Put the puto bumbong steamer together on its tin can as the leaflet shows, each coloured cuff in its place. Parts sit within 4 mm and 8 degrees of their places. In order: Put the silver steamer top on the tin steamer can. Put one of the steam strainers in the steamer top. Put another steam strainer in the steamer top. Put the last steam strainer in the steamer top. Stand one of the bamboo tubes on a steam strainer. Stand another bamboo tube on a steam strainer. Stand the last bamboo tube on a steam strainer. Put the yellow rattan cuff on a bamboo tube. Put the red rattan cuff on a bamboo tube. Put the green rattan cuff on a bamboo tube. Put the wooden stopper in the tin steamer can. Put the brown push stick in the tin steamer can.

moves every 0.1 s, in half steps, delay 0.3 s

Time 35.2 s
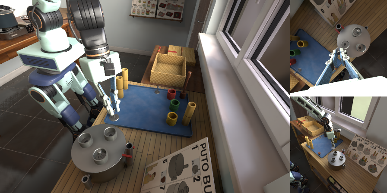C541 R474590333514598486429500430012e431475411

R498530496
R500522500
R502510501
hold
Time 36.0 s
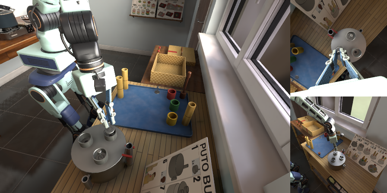C541 R472596326514598485425500433012e434480405

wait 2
R500510500
R500518500
R500522500
R500520500
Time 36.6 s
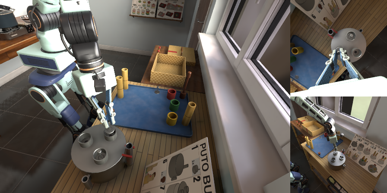C541 R472596326514598485425500433012e434480405

R500522500
R500526500
R500528500
R500526500
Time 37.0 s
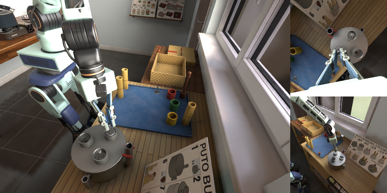C541 R472600326514598485425500433012e435481403

R500514500
hold
R500504500
hold
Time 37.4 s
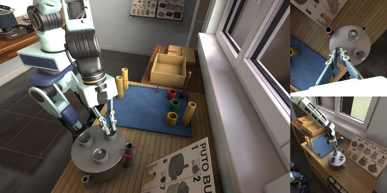C541 R472606326514598485426500433012e436484401

R500504500500502500514
hold
R500504500500500500500
R500500500
R502496501
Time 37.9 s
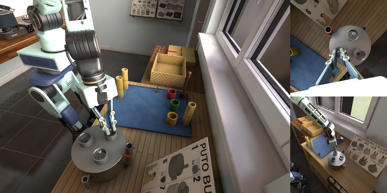C541 R472606326514598485425500434014e436484401

R504474505
R506448512500498500500
R517434533500494500500e488470546
R531436559500492500500
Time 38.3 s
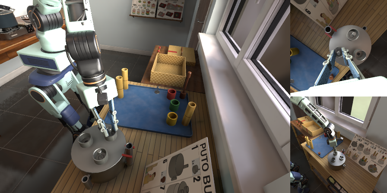C541 R472606326514598485425500434026e436484401

R542454583500488500500
R548476592499484502500
R550496596500480503500
R553508598502478501507
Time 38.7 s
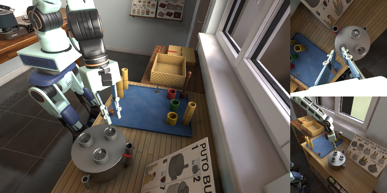C541 R476594333515598485428500431026e434477410

R552514597503476500500
R549520598503474500500
R548524595500474500500
R548528595500474500500
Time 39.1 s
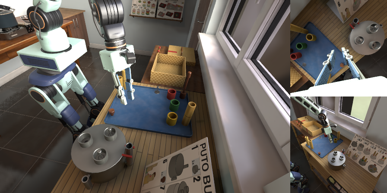C541 R487592354516598487438499422029e432473421

R548530595500474500500
R547532594501474498500
R547532594503476500500e524514528
R548532595503476500500
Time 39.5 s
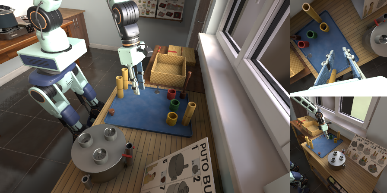C541 R497597375518598490455500411033e434473427

R548534595500476500500
R546534591500478500500
R547534594501480498500
R548536592501482498500
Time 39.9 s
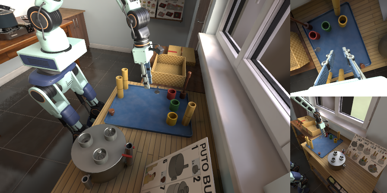C541 R508604395519598495472500404033e439476433

R544536587501484498500
R541538579500486500500
R527538553
R514538531501496498500
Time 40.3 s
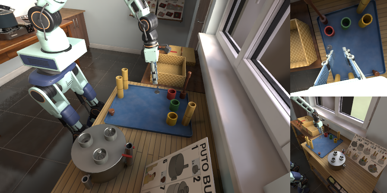C541 R519611415520598497487500401033e446482440

R506534509
R502532501
R500522500
R500508500
